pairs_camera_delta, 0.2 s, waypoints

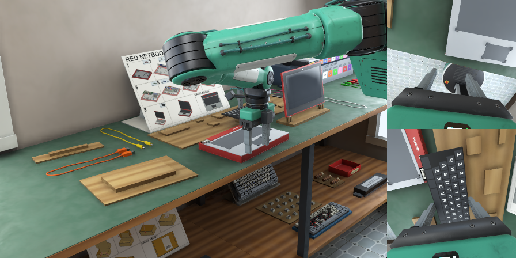R 213 -84 1755, 3 94 33, -69 -22 69, 83. L 190 48 1388, 4 94 33, 69 -26 67, 74. Base. Camera 582, -3 -94 -34

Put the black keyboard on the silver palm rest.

R: position x=-15 y=+21 z=-49 rotation rx=-0.3 ry=-1.0 rz=+0.1 grip=-9 | L: position x=-1 y=+1 z=+1 rotation rx=-0.1 ry=+0.0 rz=+0.0 | base forward=+0 left=+0 turn_left=+0.0
